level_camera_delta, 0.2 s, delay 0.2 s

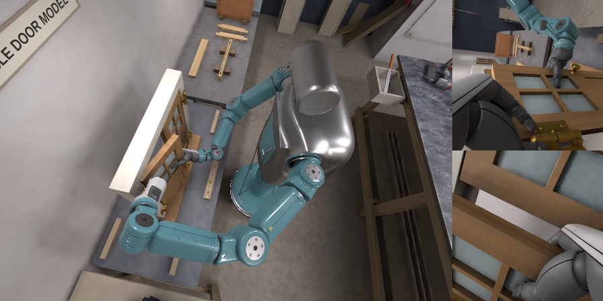R -165 778 311, -44 -38 -81, -87 -5 50, 0, tips 14 40 124, 21 52 125, 2 51 125. L -204 659 178, -52 81 26, -42 2 -91, 10, tips 15 -27 124, 16 -61 126, 6 -44 65. Base. Camera 1098, 7 89 44, 100 -7 0

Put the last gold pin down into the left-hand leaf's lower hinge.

R501497500499500501500t507536480i497476487m503487492 L554530512500498500511t500506500i499490499m500500505 B500500500
